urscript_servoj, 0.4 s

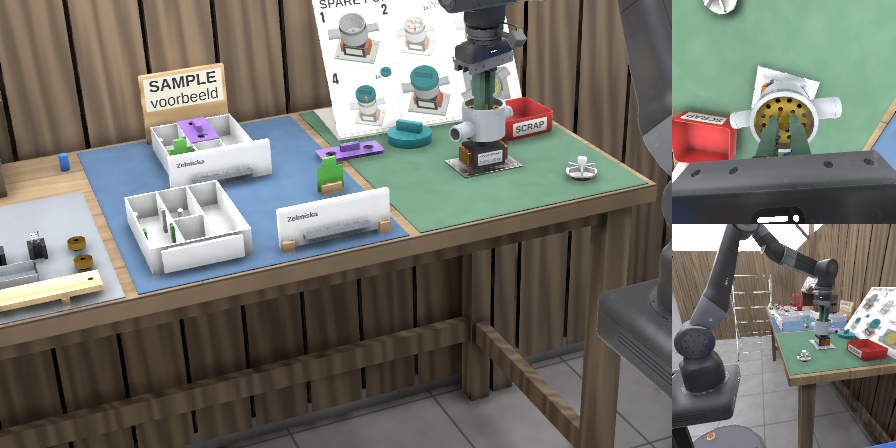R joints -19 35 71 0 73 0, 592 115 127, 0 0 -100, -33 95 0, 12. Torso joints 404. Base. Camera -1159 1039 850, 85 -30 -44, -35 -93 -5
servoj([-0.3330, 0.6159, 1.2432, -0.0002, 1.2792, 0.0004])
rq_move(226)
set_torso([0.404])
set_base([0.000, 0.000, 0.0000])

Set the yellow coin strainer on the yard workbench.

servoj([-0.3334, 0.5870, 1.1896, -0.0002, 1.3618, 0.0009])
rq_move(255)
